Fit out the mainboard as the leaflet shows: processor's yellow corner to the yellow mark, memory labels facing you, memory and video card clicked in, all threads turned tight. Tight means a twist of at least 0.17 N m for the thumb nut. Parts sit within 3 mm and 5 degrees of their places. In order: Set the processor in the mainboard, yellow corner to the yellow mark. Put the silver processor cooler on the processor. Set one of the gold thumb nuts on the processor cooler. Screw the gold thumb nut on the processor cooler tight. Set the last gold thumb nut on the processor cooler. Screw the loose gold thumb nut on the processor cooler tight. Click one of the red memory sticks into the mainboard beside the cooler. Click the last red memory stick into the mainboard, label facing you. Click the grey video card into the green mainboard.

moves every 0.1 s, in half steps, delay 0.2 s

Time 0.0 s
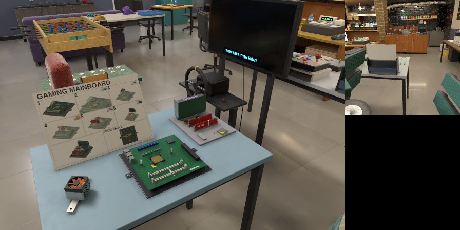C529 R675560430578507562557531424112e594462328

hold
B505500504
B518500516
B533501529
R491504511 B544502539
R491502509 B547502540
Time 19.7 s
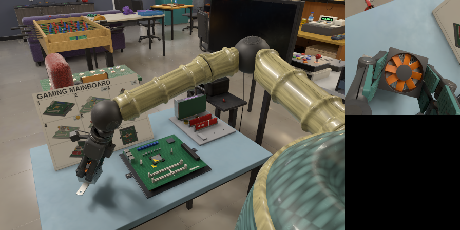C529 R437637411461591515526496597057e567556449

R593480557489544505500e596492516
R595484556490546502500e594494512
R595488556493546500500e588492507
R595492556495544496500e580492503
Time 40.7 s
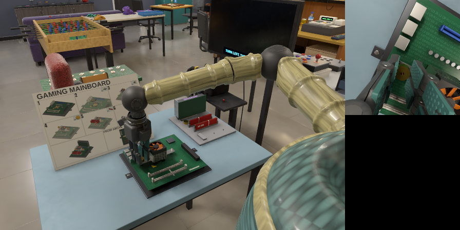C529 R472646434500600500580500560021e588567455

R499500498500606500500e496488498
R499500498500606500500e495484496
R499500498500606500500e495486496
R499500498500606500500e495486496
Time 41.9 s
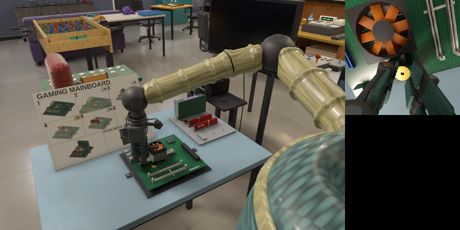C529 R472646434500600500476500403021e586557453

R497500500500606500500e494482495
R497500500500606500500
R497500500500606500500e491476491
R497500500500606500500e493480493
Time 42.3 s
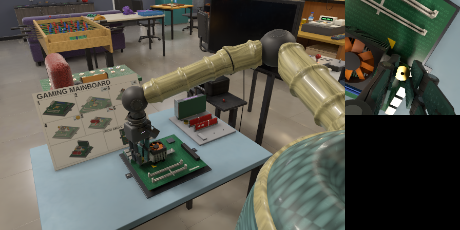C529 R472646434500600500414500449021e585552452

R497500500500606500500e493480493
R497500500500594500500
R497500500500578500500e493480493
R499500498500550500500
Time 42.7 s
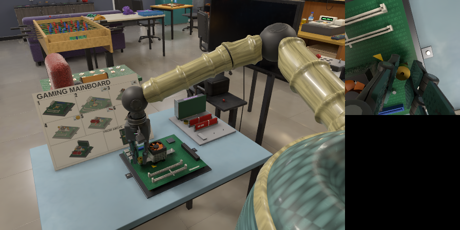C529 R472646434500600500402500521021e583547450

R499500498500522500500
hold
hold
R499500498500504500510
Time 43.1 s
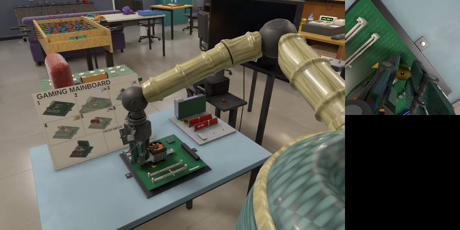C529 R472646434500600500410500543021e583545449

R499500498500506500506
R499500498500486500500
R500498500500456500500e503516505
R500498500500426500500
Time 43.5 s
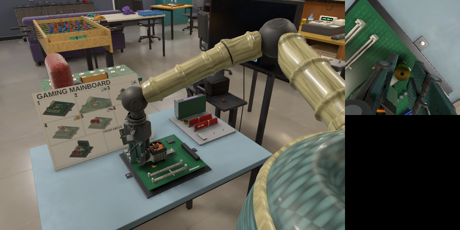C529 R472646433500600500409500542027e583545449

R500500500500406500500e507528510
R498500501500396500500
R500502500500394500500e507528510
R500500500500394500500e509526509
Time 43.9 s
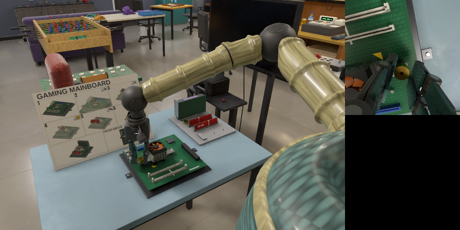C529 R472646433500600500401500489027e584548450

R500500500500394500500e506528508
R500500500500394500500
R499498498500394500500e503518505
R499500498500394500500e503520505
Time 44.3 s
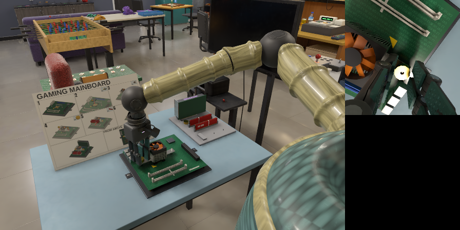C529 R472646434500600500438500421027e585554452

R500500500500394500500e503522505
R500500500500394500500e503520505
R502500499500394500500e503518505
R500500500500394500500e502514503
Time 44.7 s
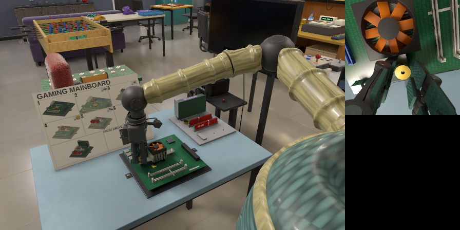C529 R472646434500600500512500401027e586558453

R500500500500392500500e505516504
R500500500500394500500e505518504
R500500500500394500500e505516504
R500500500500394500500e502516503
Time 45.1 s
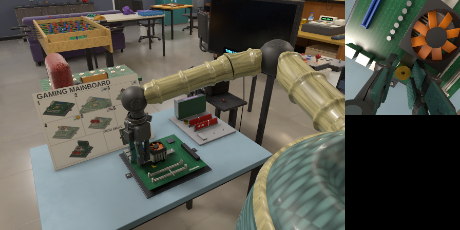C529 R472646434500600500579500439027e587562454

R499498498500394500500
R499500498500394500500e504510502
R499500498500394500500e505518504
R500500500500396500500
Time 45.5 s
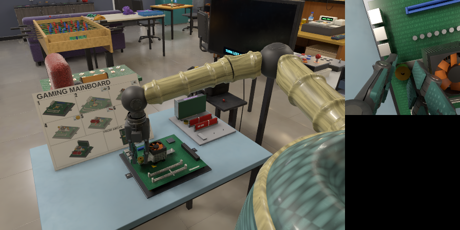C529 R472646434500600500599500513027e588564455

R500500500500412500500e504510502
R499500498500436500485
R499500498500484500500
R500498500500532500500e500498500
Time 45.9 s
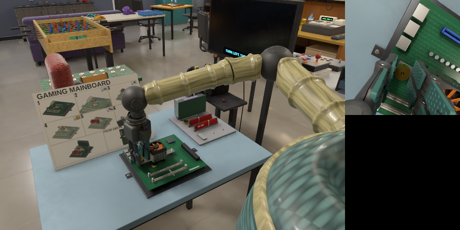C529 R472646434500600500565500576023e588568455

R499498498500572500500
R499498498500596500500e499490498
R499498498500606500500
R499498498500606500500e499490498
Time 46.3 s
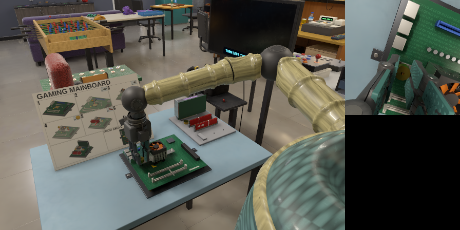C529 R472646434500600500587500550021e588567455

R499498498500606500500
R499498498500606500500e499490498
R499498498500606500500
R499498498500606500500e498486497
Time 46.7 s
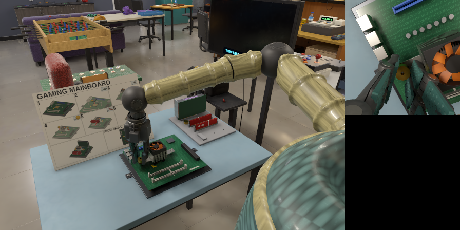C529 R472646434500600500593500464021e588563455

R499498498502606499500e495486496
R499498498502606499500
R497498500500606500500e495484496
R497498500500606500500
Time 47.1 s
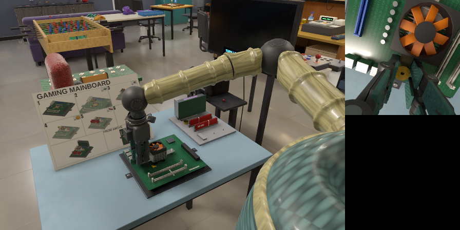C529 R472646434500600500550500413021e587561454

R499498498500606500500e495486496
R499498498500606500500
R499498498500606500500e494482495
R499498498500606500500e494482495
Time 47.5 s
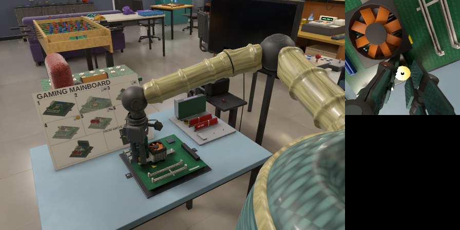C529 R472646434500600500464500407021e586556453

R499498498500606500500e494484495
R499498498500606500500
R499498498500606500500e491476491
R499498498500608500500e493480493
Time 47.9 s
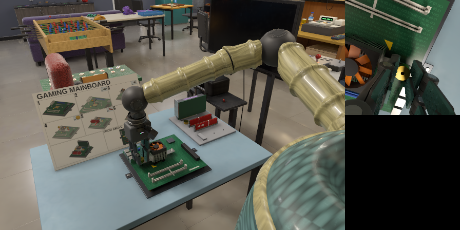C529 R472646434500600500409500459021e585552452

R499498498500604500500
R499498498500586500500e491478491
R499498498500562500510
R499498498500506500506e497502500
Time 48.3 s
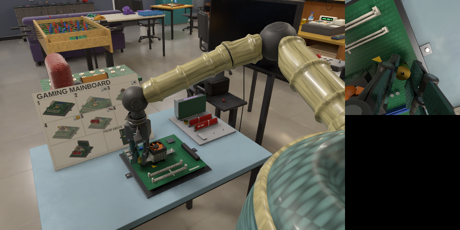C529 R472646434500600500403500525021e584548450

R499498498500448500500e502516506
R500500500500412500500e506522508
R498500501500398500500e506524508
R500500500500394500500e506528508
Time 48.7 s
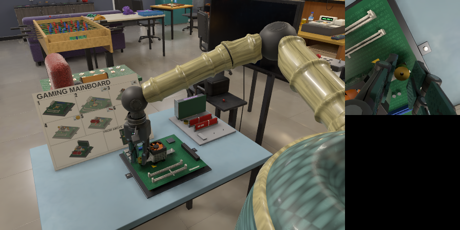C529 R472646434500600500400500507027e584548450

R500500500500394500500e506526508
R500500500500394500500e506524508
R500500500500394500500e505522507
R500500500500392500500e503520505
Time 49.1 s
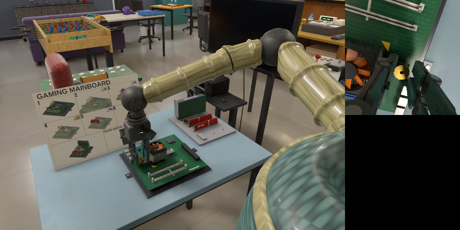C529 R472646434500600500419500441027e585553452

R502500499500392500500e503520505
R499498498500394500500e503518505
R499500498500396500500e503518505
R500502500500398500500e503520505
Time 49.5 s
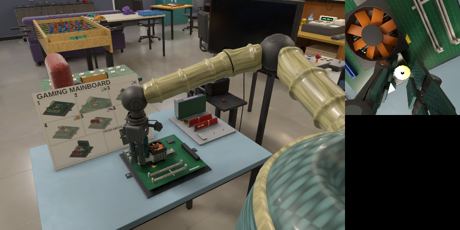C529 R472646434500600500494500400027e586558453

R500500500500398500500
R500500500501398502500e505516504
R499498498501398502500
R500500500500400500500e502518503
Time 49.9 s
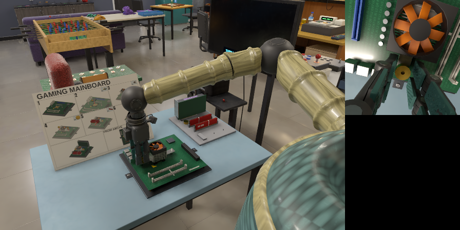C529 R472646434500600500558500418027e587560454

R500500500500398500500
R500502500500398500500e505518504
R500498500500398500500
R500500500500398500500e501512502
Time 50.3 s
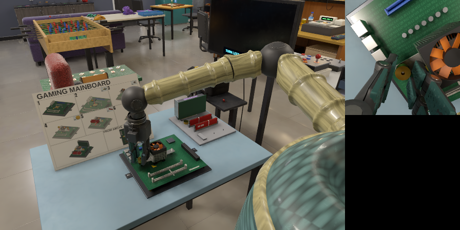C529 R472646434500600500599500489027e588565455

R499500498500402500500e502518503
R500500497500406500500
R500498500500432500500e501508502
R500498500500470500500
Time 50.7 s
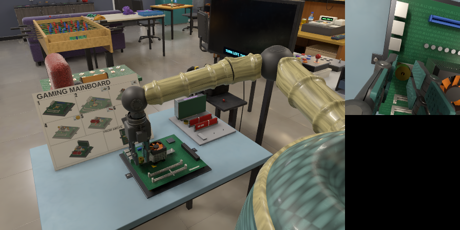C529 R472646434500600500586500551027e588567455

hold
hold
R499502498500502500486
R499502498500516500500
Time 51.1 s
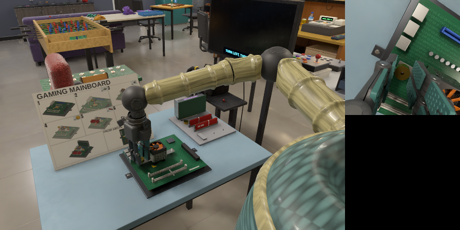C529 R472646434500600500573500569027e588568455

R499502498500534500500
R499502498500562500500e499492498
R499502498500588500500e499492498
R499502498500602500491e496492498
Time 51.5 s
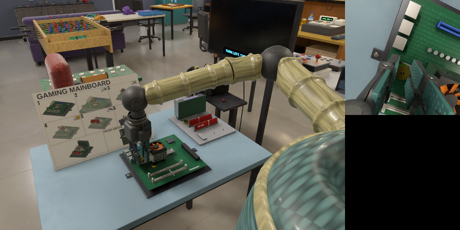C529 R472646434500600500584500555021e588567455

R499502498500604500500e496490498
R499502498500602500500e496490498
R499502498500602500500
R499502498500602500500e495484496
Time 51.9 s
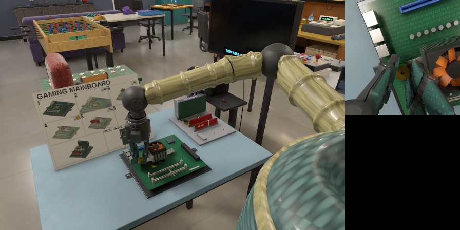C529 R472646434500600500597500475020e588564455

R499502498500602500500e496492498
R499502498500602500500
R499502498500602500500e495486496
R499502498500604500500e495488496
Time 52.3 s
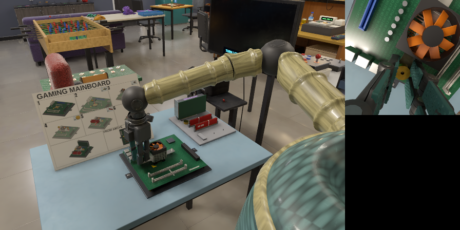C529 R472646434500600500562500421020e587562454

R499502498500604500500e495488496
R499502498500602500500
R499502498500602500500e495484496
R499502498500602500500e495486496
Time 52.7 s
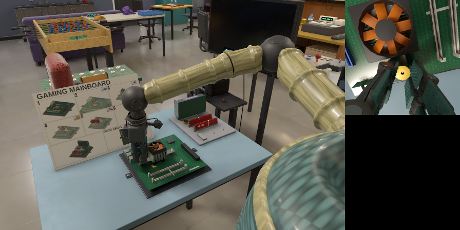C529 R472646434500600500490500401020e587559453

R499502498500604500500e494482495
R499502498500606500500e494482495
R499502498500608500500
R499502498500608500500e493480493
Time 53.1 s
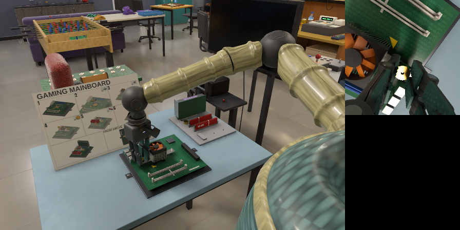C529 R472646434500600500424500436020e586554452

R499502498500608500500
R499502498500600500500e493482493
R499502498500582500500
R499502498500552500510
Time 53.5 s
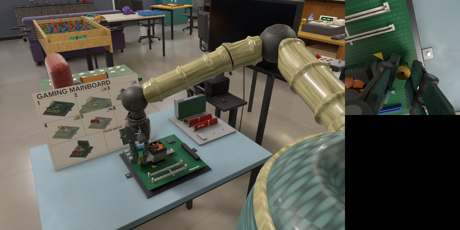C529 R472646434500600500400500509020e584549451

R499502498500502500506e498504501
R499500498500454500500e505518507
R500498500500420500500
R500498500500402500500e506524508
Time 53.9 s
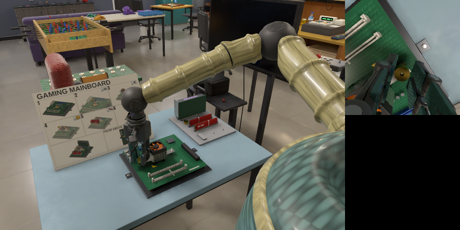C529 R472646433500600500405500530027e583547450

R500500500500394500500
R500502500500394500500e509526509
R500500500500394500500e506526508
R500500500500394500500e505524507
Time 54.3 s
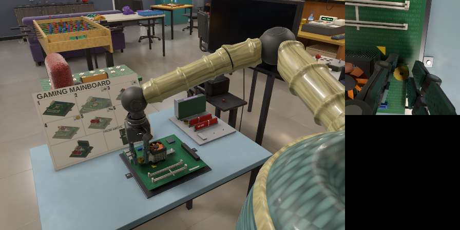C529 R472646433500600500413500451027e585553452

R498498501500394500500e503520505
R500500500500394500500e503520505
R500500500500394500500e503518505
R502500499500394500500e503520505
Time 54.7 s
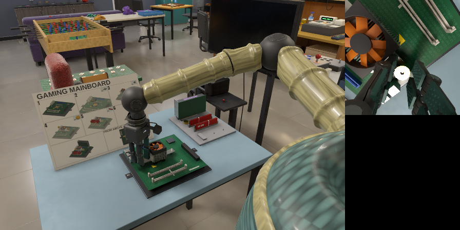C529 R472646434500600500473500404027e586558453

R499500498500394500500
R500500500500394500500e502516503
R500500500500394500500e505516504
R500500500500394500500e505518504
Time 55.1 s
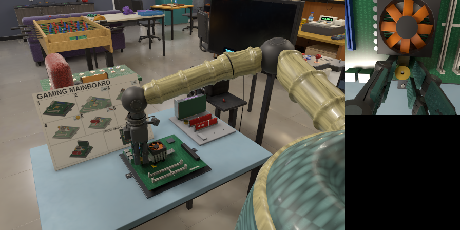C529 R472646434500600500549500413027e587561454

R500500500500394500500e502516503
R499500498500394500500e502516503
R499498498500394500500
R500500500500394500500e504512502
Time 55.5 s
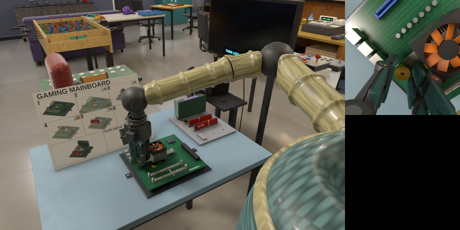C529 R472646434500600500596500473027e588565455

R500500500500394500500e505518504
R500502500500394500500
R499500498500400500500e501510502
R499498498500416500500
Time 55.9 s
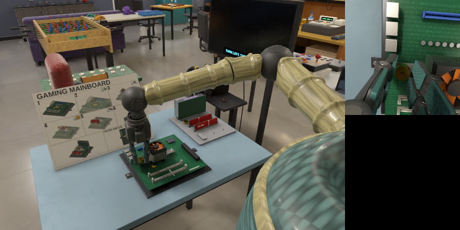C529 R472646434500600500591500541027e588567455

R500498500500450500486
R500500500500500500500e501506502
R499500498500546500500e500500500
R499500498500580500500e499492498
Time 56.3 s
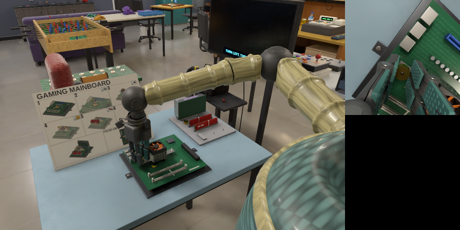C529 R472646434500600500562500579022e588568455

R499500498500598500500e499490498
R499500498500606500500e499488498
R499500498500608500500e499488498
R499500498500608500500
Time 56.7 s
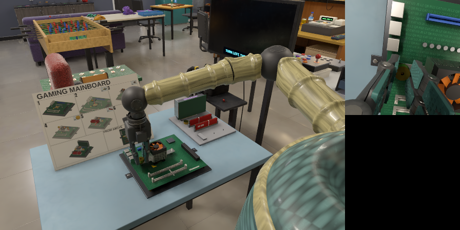C529 R472646434500600500598500520021e588566455

R499500498500606500500e498484497
R499500498500604500500e499492498
R499500498500606500500e496490498
R499500498500608500500e495484496
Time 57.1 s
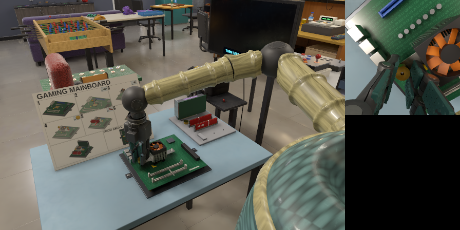C529 R472646434500600500584500445021e588563455

R499500498500606500500e495484496
R497500500500606500500e495486496
R497500500500606500500e495484496
R497500500500606500500e494482495
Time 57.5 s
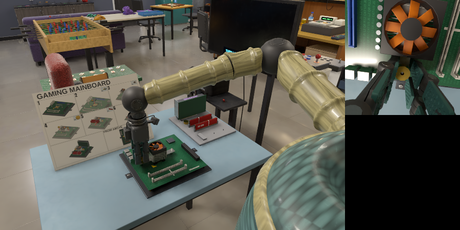C529 R472646434500600500529500404021e587561454

R497500500500606500500e494482495
R497500500500606500500e494482495
R497500500500606500500e494482495
R497500500500606500500e494482495
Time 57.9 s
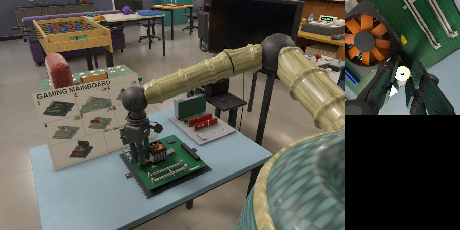C529 R472646434500600500453500412021e586557453

R497500500500606500500e494482495
R497500500500606500500
R497500500500606500500e491474491
R497500500500598500500e493480493
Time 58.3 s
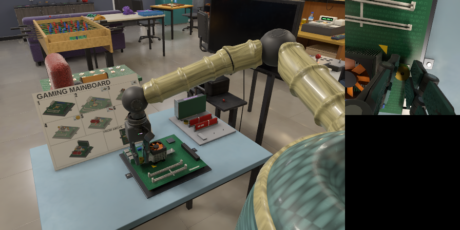C529 R472646434500600500402500481021e585551451

R497500500500582500500e491486494
R499500498500560500500
R499500498500530500500
hold
